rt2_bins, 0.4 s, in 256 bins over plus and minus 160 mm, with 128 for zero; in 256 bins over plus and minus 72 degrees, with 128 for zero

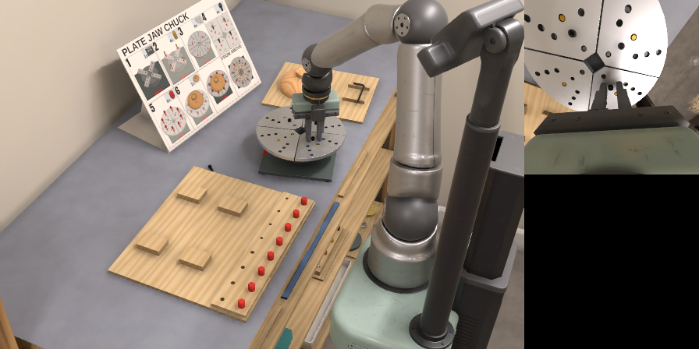R 354 -270 99, 0 0 -100, -85 -53 0, 17. Base. Camera -130 1112 1205, 32 -70 -65, -91 -42 0

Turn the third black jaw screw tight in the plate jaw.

0 128 128 128 128 128 128 255 128 128 128
